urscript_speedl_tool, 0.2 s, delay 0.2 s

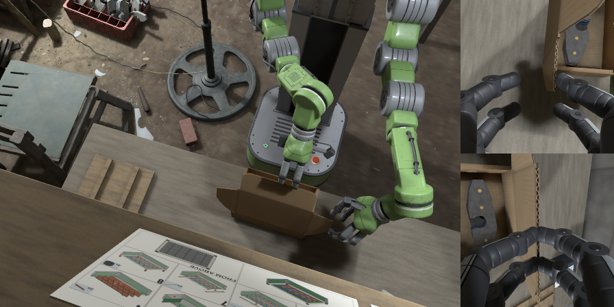R 138 1120 379, -17 82 -54, -25 -57 -78, 0, tips 18 -4 144, 18 5 144, -18 5 145, -18 -3 145. L 273 1174 273, -49 87 -2, 23 16 96, 35, tips 18 26 146, 18 -25 146, -18 -25 146, -18 26 147. Base. Camera 1400, -1 92 38, 100 2 0

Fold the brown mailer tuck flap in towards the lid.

speedl(in_tool([0.004, -0.012, 0.109, 0.17, 0.02, -0.03]), a=5) # right
rq_move(255) # right
set_thumb([-0.005, -0.014, 0.013]) # right
set_index([0.000, 0.010, 0.019]) # right
set_middle([0.000, 0.015, 0.019]) # right
set_ring([0.000, -0.013, 0.015]) # right
speedl(in_tool([-0.003, -0.008, 0.006, 0.00, 0.00, 0.00]), a=5) # left
rq_move(184) # left
set_thumb([0.000, 0.000, 0.000]) # left
set_index([0.000, 0.000, 0.000]) # left
set_middle([0.000, 0.000, 0.000]) # left
set_ring([0.000, 0.000, 0.000]) # left
set_base([0.002, 0.000, 0.00])
